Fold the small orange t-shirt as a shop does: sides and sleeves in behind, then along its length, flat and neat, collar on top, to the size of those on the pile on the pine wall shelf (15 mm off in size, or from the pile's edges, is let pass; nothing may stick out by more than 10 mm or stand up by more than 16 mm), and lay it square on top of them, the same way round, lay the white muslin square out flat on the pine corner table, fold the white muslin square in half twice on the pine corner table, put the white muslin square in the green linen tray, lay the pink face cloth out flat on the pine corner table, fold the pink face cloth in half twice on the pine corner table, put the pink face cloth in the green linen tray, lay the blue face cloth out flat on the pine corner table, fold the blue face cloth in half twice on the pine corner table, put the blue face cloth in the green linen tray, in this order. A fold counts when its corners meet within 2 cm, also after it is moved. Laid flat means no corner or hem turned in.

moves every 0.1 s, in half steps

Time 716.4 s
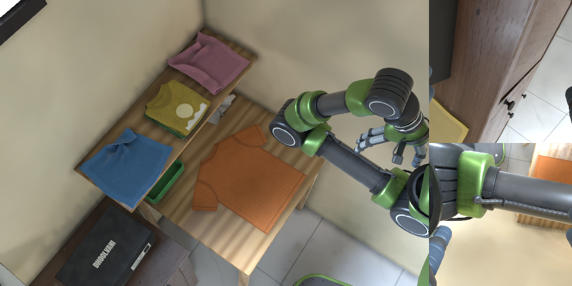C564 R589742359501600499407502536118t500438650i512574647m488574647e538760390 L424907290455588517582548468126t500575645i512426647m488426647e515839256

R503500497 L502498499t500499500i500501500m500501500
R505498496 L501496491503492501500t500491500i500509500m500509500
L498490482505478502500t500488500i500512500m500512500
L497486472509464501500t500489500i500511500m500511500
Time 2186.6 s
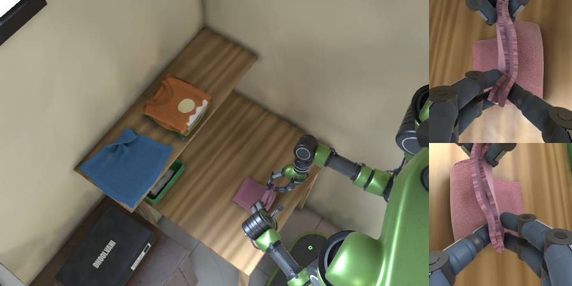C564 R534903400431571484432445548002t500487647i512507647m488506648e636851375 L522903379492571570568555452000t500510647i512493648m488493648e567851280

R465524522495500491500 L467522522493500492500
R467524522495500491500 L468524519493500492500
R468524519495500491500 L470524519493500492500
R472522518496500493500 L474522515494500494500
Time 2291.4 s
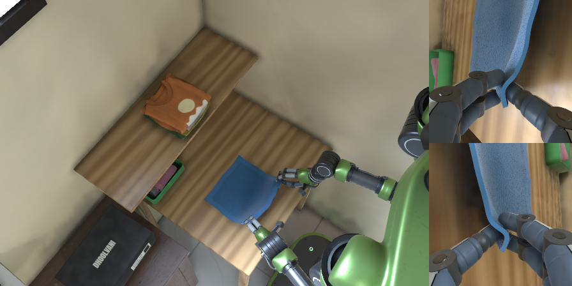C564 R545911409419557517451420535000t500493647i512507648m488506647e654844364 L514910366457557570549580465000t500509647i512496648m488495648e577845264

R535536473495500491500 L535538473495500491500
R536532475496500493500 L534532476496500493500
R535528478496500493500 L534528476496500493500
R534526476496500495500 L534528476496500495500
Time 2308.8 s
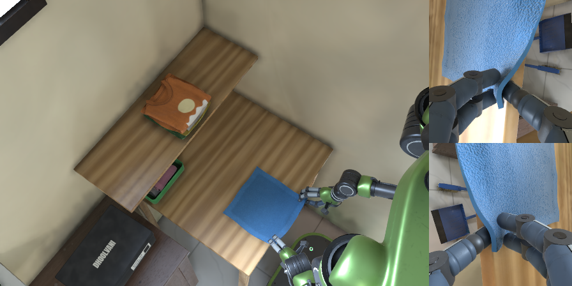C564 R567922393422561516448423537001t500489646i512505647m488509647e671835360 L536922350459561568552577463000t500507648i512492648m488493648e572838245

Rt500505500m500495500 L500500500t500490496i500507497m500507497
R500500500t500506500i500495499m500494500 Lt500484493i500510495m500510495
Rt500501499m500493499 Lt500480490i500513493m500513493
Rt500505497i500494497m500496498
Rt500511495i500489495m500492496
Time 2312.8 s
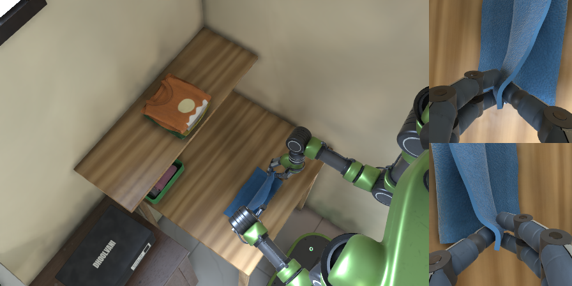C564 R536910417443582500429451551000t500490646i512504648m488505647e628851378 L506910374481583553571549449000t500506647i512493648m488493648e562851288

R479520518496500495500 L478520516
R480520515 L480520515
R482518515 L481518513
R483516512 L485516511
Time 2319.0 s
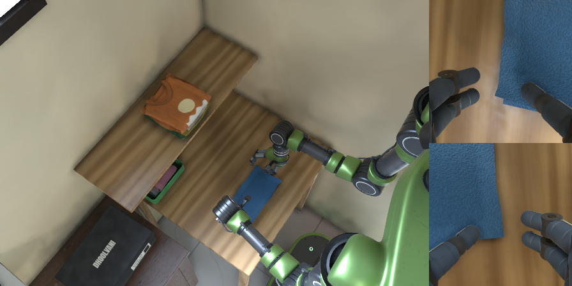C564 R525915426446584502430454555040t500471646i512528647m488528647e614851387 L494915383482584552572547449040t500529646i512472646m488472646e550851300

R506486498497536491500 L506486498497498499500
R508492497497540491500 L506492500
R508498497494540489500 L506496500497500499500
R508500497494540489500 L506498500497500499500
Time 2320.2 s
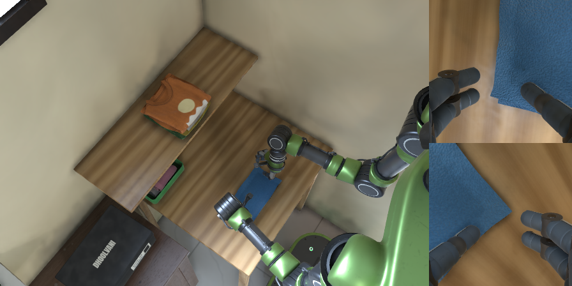C564 R528915426471593524473468591040t500471646i512528647m488528647e615851386 L497914383483586548574543448040t500529646i512472646m488472646e550851301

R509500495497540491500 L506498500
R509500497497540491500 L508500497497500499500
R511500494496542489500 L508500497
R509498495496542489500 L508500497497498499500
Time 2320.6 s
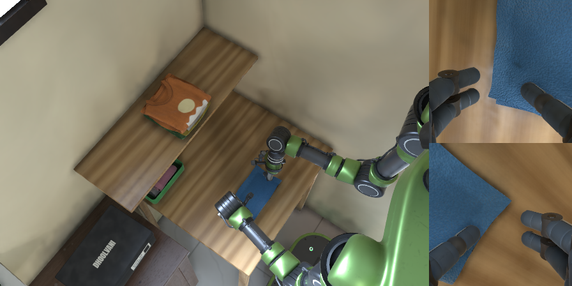C564 R530915425482594527492471595040t500471646i512528647m488528647e615851386 L497914383484587547574542447040t500529646i512472646m488472646e550851301

R508500493494540489500 L506500500497498499500
R508500493495540491500 L506500500
R510500492497540491500 L506498500497500499500
R510498492497540491500 L506498498497500499500
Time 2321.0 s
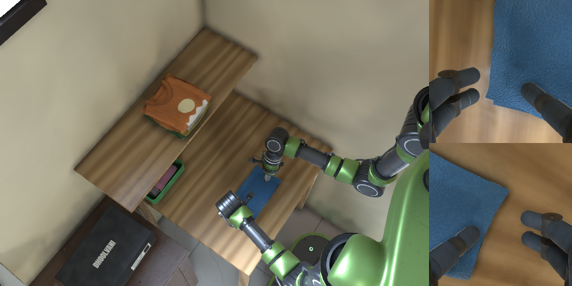C564 R531915425493596528511473596040t500471646i512528647m488528647e614851386 L498914383484588545574541447040t500529646i512472646m488472646e550851301

R510498492496540489500 L506498498496500499500
R510500492496540489500 L506500498
R510506492496540489500 L506506500
R510514492497540491500 L506514498497498499500
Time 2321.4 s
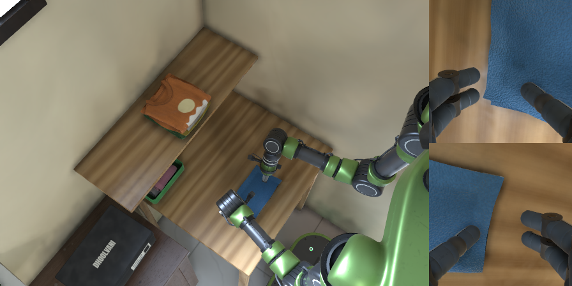C564 R533916424505596526530474592040t500471646i512528647m488528647e613851386 L499915383484589544575540447040t500529646i512472646m488472646e550851302

R508520493496532493500 L504520499
R504522494496524495500 L504524499
R503522497 L504522499
R501520497 L504520499
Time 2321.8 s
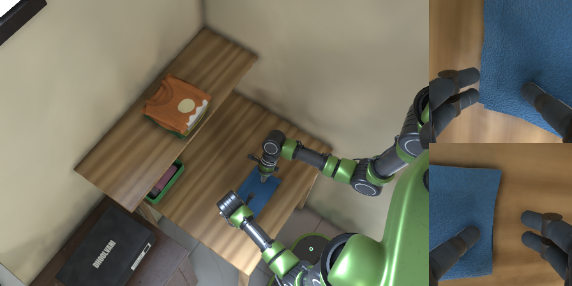C564 R534919423511597523541475588040t500471646i512528647m488528647e612851387 L499918383484589543575539447040t500529646i512472646m488472646e549851302

L502514499
hold
hold
R502504499t500499500 Lt500501500
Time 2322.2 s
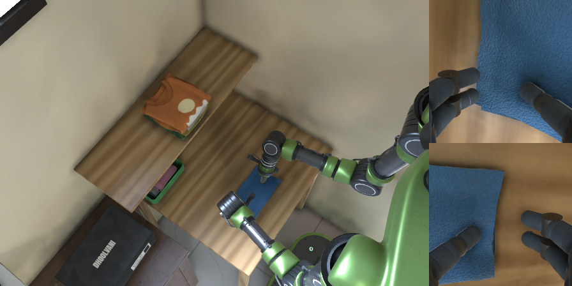C564 R534920423511597523542475587039t500472645i512528647m488528647e612851387 L500920383484589543575539447039t500528645i512472646m488472646e549851302

Lt500502500
Rt500498500
R502502499502498499500
R498502501502492499500 L508500493500492500500t500503500
R494502502504484501500t500497501 L514500487498484501500
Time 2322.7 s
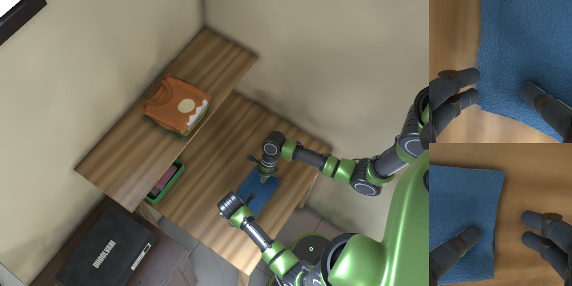C564 R533921423510597523540475588039t500472645i512528647m488528647e611851387 L500920383484589543576539448039t500528645i512472646m488472646e549851302

R489500504504476501500 L523502480497478499500
R487500505505472502500 L526502476497474499500t500503501
R485500505505470502500t500497501 L528500476497470499500
R484502503505468502500t500497501 L530502475497468499500
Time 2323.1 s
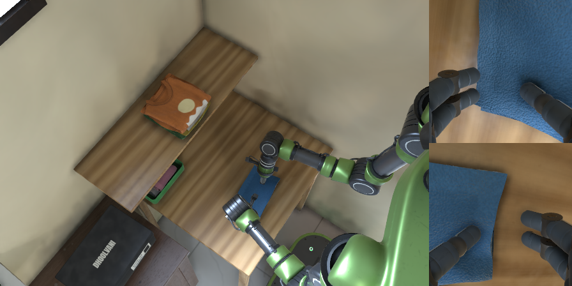C564 R531920424506596526527473592040t500471645i512528647m488528647e610851388 L503920380478590539583538459039t500528645i512472646m488472646e553851299

R480502505506466504500 L531502475497466499500t500504501
R478502503506466504500t500497501 L533502474497466499500
R475502502506464504500 L536502475497464499500
R473502501508460504500 L538502476497462497500
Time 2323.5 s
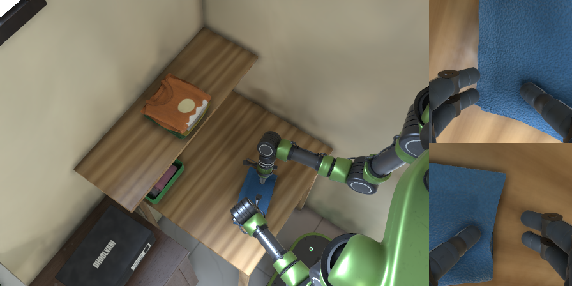C564 R527920424498596529510471595040t500471645i512528647m488528647e608850388 L508920376472590533589537474039t500528645i512472646m488472646e557852293

R470500500508458504500 L541502478499458496500t500504501
R470500498506456506500 L543502477499456496500
R466502495506454506500t500496501 L545502478499454496500
R466502493506452506500 L548502479496454495500t500504501
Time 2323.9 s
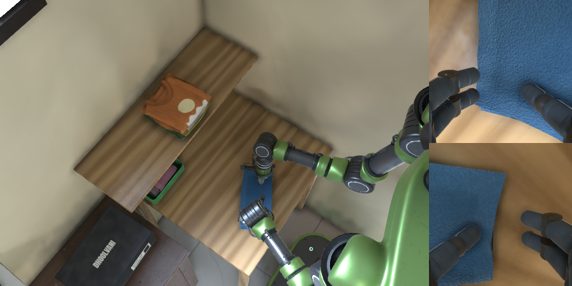C564 R522920424488594531489468594040t500471645i512528647m488528647e605850389 L514920373467591525594535496040t500529645i512472646m488472646e561851288

R465502489506450506500 L549502481496454495500
R463502485504450507500 L550502485498452494500t500504501
R464502483504450507500 L549504488499452496500t500504501
R464502481503450509500 L549504490499450496500
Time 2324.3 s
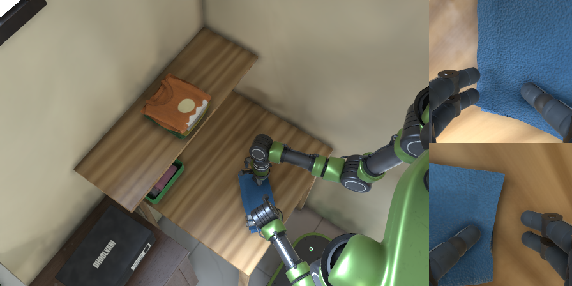C564 R516920422477593529466465587040t500471646i512528647m488528647e602849390 L521920371465592515593533519040t500529646i512472646m488472646e562851283

R467502477503450509500 L550504491499452496500
R468502475503450509500 L551502493500452494500
R470502474503450508500 L549502496500454494500
R471502472503452508500 L546502499501456496500
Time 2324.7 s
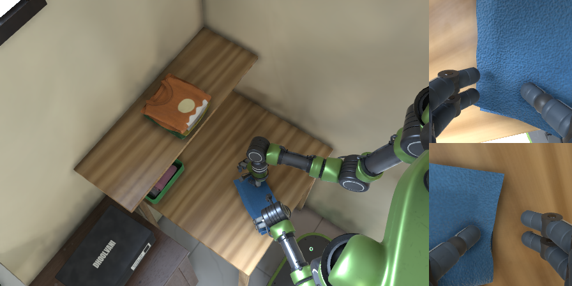C564 R511920418466592522446462575040t500471646i512528647m488528647e601849390 L528920370465593505586530542040t500529646i512472646m488472646e563851280

R475502470501454508500 L544504500501458496500
R479502469501458508500 L542504500501460496500
R481502470500460506500 L540504501501460496500
R483502470500462506500 L539502502501462496500t500505500
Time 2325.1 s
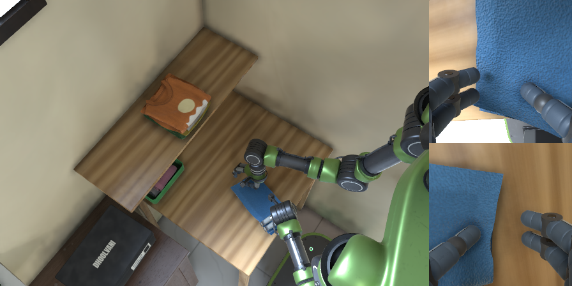C564 R507919414459590514432460561040t500471646i512528647m488528647e599848390 L534920370466594498575528559040t500529646i512472646m488472646e562850278

R486502471500464506500 L535502503501466496500
R490502470500466506500 L533502504501468496500
R490502470500468506500 L531502504499470498500
R492502471499470504500 L531502504499472498500t500503501
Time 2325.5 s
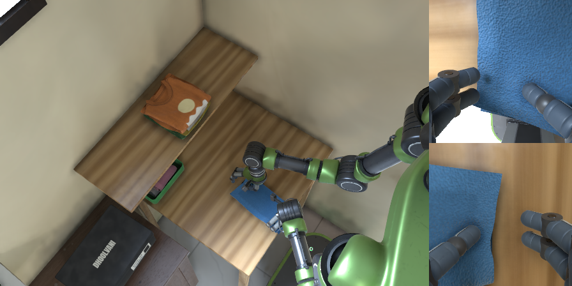C564 R505919410455589507424458550040t500471646i512528647m488528647e598848389 L539920371469595493566527570041t500531645i512472646m488472646e561851278

R495502472499472504500 L528502503499474498500
R498502475499478504500t500496501 L524504502501478497500t500502501
R502502480499484503500 L518504498
R506502485 L515502495
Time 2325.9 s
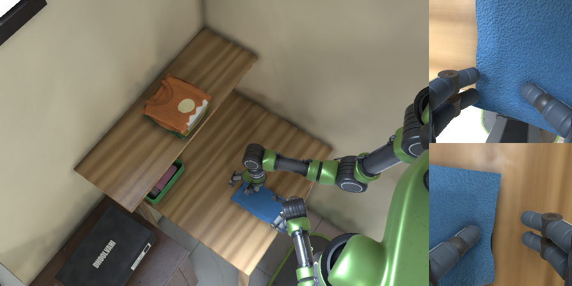C564 R504919406453588500419456539040t500471646i512528647m488528647e598848389 L543920371471595490556526578040t500530646i512472646m488472646e560851278

R509502489 L512502492
R509502490 L511502490
R510504492t500496500
Lt500502500
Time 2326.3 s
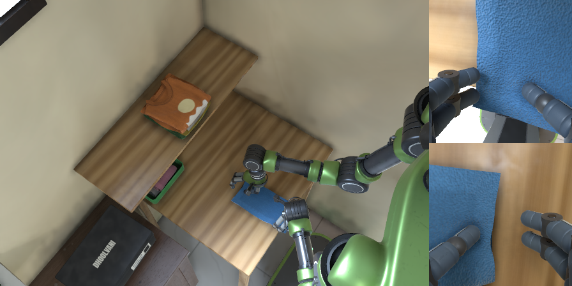C564 R505919405453588499419456539040t500471645i512528647m488528647e599848388 L544920370471595490556525579041t500530646i512472646m488472646e560850277

R505504496
Lt500501500
Rt500496501
hold
R503500497t500493501i500502500m500502500 L503500497t500503500i500498500m500498500
R503490497 L503490497
R504478499t500493501m500502500 L503478497t500504500
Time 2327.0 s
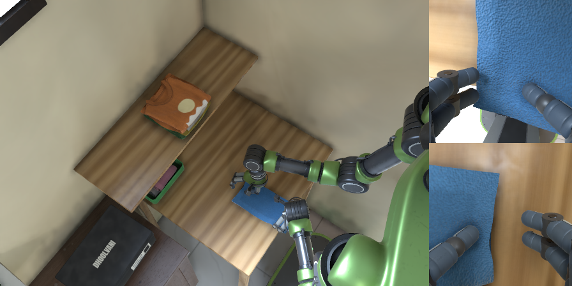C564 R505919404453588499419456539043t500469645i512529647m488529647e599849388 L544920370471595490556526579043t500531645i512471646m488471646e559850277

R504468499t500494501 L501466497t500503501
R508462499501500502500i500501500 L501462497m500499500
R527470499499500504500t500501500 L501468491501508504500t500499500
R550480498500500506500t500504499 L501480483503518508500
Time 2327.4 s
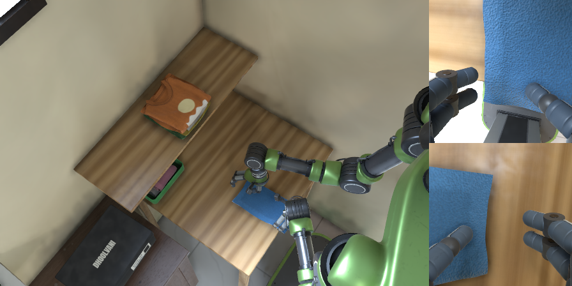C564 R506914404452588499419456539050t500463646i512530647m488530647e601849388 L544915370471595490557526578047t500534646i512470646m488470646e560850276

R571490497501500508500t500505499 L502488476504526511500
R579494496499498509500 L500492470503530514500t500499500
R583496497499498509500 L500492470505532515500t500499500
R583496497499500509500 L500494470505532513500
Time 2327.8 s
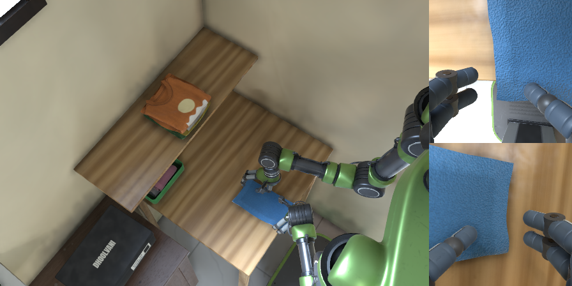C564 R517913404448586499421453538045t500468645i512530647m488530647e614851384 L544913366463593497566528570045t500532646i512470646m488470646e560849270

R583496497499500509500 L501494472505532513500
R583496497501500510500 L501496472505532513500
R583496497501498510500 L500494470505530513500
R583496497501498510500 L500494470505530515500
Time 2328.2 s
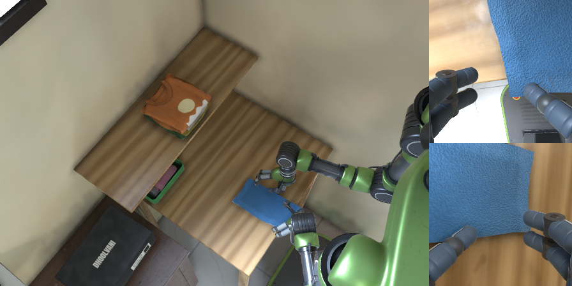C564 R530912404444583499423449538045t500468645i512530647m488530647e628851380 L544913362457590506575532558045t500532646i512470646m488470646e560847263

R580498494499500509500 L501496472505532515500
R577498491499500509500 L502496474505532515500
R570502482499500509500 L504500480505534515500
R562504477499500511500 L507502483505534515500
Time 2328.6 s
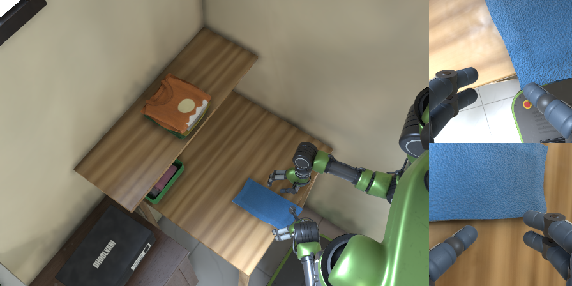C564 R542912403440580498426445538045t500468645i512530647m488530647e640849373 L544912358452586516581537546045t500532646i512470646m488470646e559844256

R555506471499500511500 L511504488505536515500
R552506466499498511500 L512506492505538515500
R548506462499498511500 L513508494505538515500
R548508460499498511500 L513510494506538517500
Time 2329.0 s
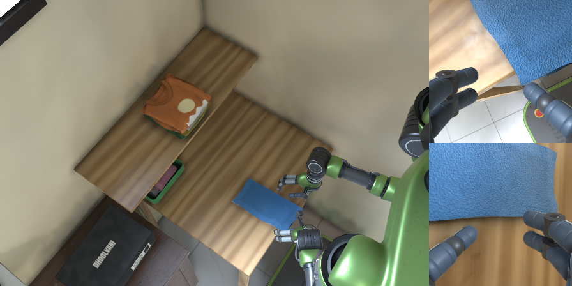C564 R550913398436576497429441538045t500468645i512530647m488530647e650846368 L545913357449581529585542530045t500532646i512470646m488470646e558842251

R548508460499500511500 L513510495506538517500
R548508460499500511500 L513508495506538517500
R546508461499500511500 L513508495505538515500
R546508461499498511500 L513508495505538515500
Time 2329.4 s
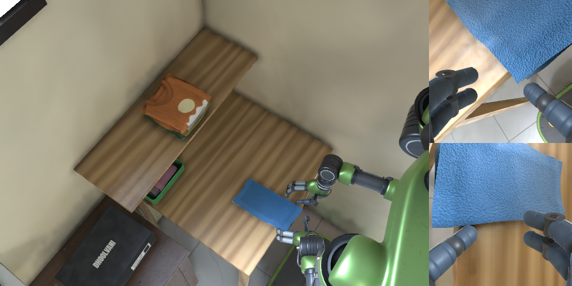C564 R558914392431573497432437538045t500468645i512530647m488530647e659842364 L547914357449576541586550514045t500532646i512470646m488470646e556841248

R546508461500498513500 L513510495505536515500
R547508463500498513500 L513510494506536517500
R543510464499500511500 L511510496506538517500
R537512466499500511500 L510510499506538517500
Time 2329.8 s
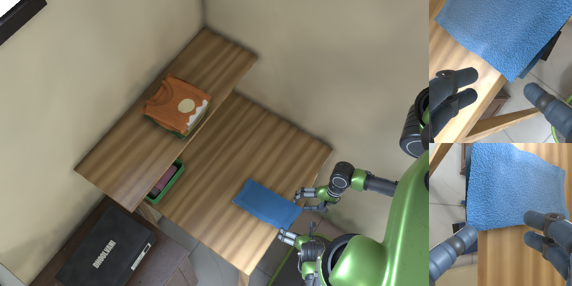C564 R565915386427568496436433537045t500468645i512530647m488530647e668837361 L549915356453570553582557498045t500532646i512470646m488470646e554839245

R526516472499500511500 L509514501505538515500
R518518479499498511500 L505518502505536515500
R506522485499498511500 L504522505505536515500
R499524490499498511500 L503524508505536515500
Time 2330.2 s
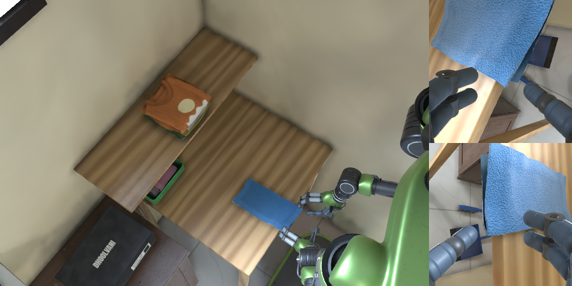C564 R568918382423564496440429537045t500468645i512530647m488530647e673834361 L550918357459564565575564484045t500532646i512470646m488470646e555838244

R493526492499500511500 L501526510505534515500
R492526494499500511500 L502526512505534515500
R492526494499500509500 L501526510505534515500
R490524495499498509500 L501526510505536515500
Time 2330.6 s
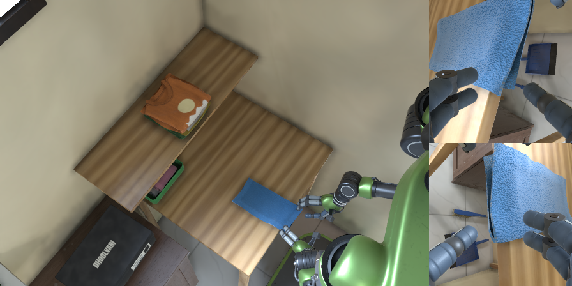C564 R567922381420559495444426537045t500468645i512530647m488530647e672835362 L551922358467559573565571473045t500532646i512470646m488470646e558839245

R489524493499498509500 L501526510505536515500
R491524492499498509500 L501526510505534515500
R494518496501500508500 L501518508503524509500
L501510504502514506500
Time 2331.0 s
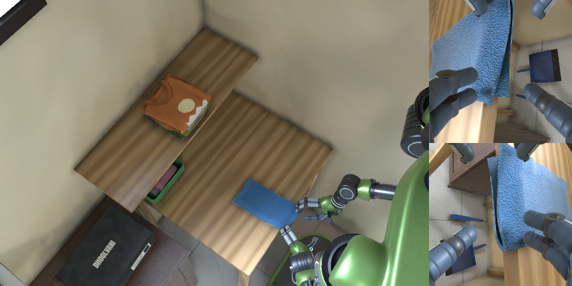C564 R565925379417555494447424537045t500468645i512530647m488530647e671836364 L551925360476555580554576464045t500532646i512470646m488470646e562840247

R500504500501500502500
R500502500
L500500500
hold
hold
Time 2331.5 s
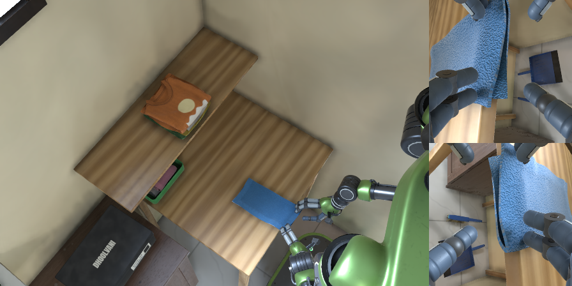C564 R565926379416554494448423537045t500468645i512530647m488530647e671836364 L551926360478554581552577463045t500532646i512470646m488470646e563840247

hold
R498500501 L499500503
hold
hold
R498500501
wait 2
R497504503 L497504503
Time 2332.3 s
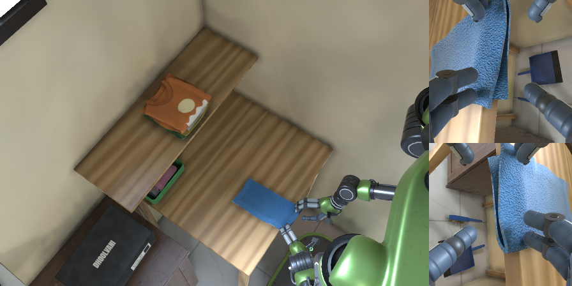C564 R565926379416554494448423537045t500468645i512530647m488530647e670836364 L551926360478554581552577463045t500532646i512470646m488470646e563840247

R494508506 L494508508
R492510507 L493510511
R489512510 L491512511
R485508511 L486508513
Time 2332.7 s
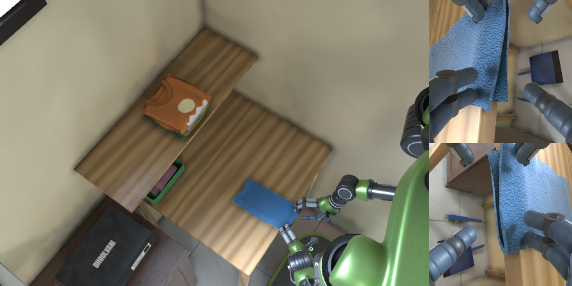C564 R564927380416554495448423537045t500468645i512530647m488530647e669837363 L550927362478554581552577463045t500532646i512470646m488470646e564841249

R482506515 L480506515
R478502516 L477502518
R475502519 L476502517
R474500517 L474500517
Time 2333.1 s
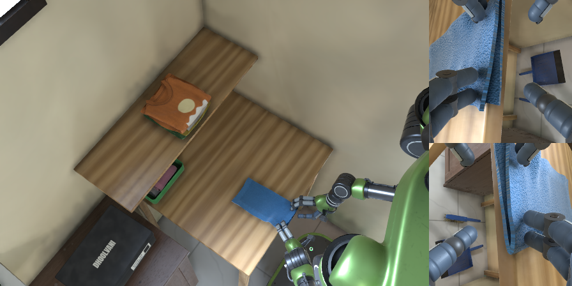C564 R561928383416554495448423537045t500468645i512530647m488531647e665839363 L547928364478554581552577463045t500532646i512470646m488469646e567842252

R476500517 L476498517
R481494513 L482494515
R488488508 L490488508
R495482504 L495482504
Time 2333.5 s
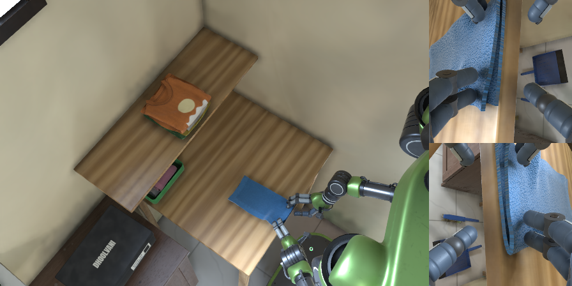C564 R557927385416554494448423537045t500468645i512530647m488531647e662840363 L544927366478554581552577463045t500532646i512470646m488469646e569843255

R499478503 L498478501
R500476500 L500476500
R500476500 L500476500
R500476500 L500476500
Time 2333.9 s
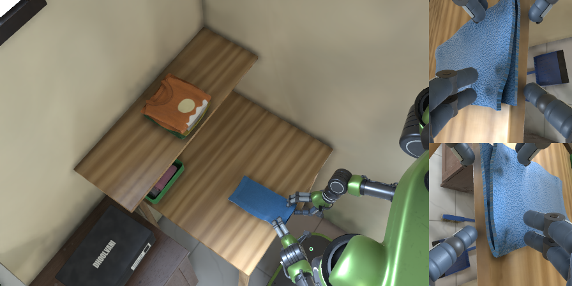C564 R557924385416555494447423537045t500468645i512530647m488531647e663840362 L544924367478555581553577463045t500532646i512470646m488469646e569843254

R500476500 L500476500
R500476500 L500476500
R498478501 L499478503
R498478501 L499478503
